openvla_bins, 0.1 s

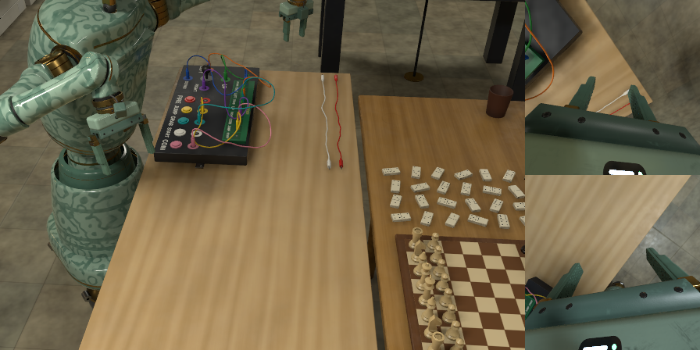R -307 -37 1447, 24 90 37, -72 42 -55, 110. L 108 -477 2152, -4 77 64, 81 -35 48, 57. Base. Camera 1840, 1 -80 -60

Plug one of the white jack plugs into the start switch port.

128 128 128 128 128 128 255 138 131 125 142 134 143 133 128 128 128
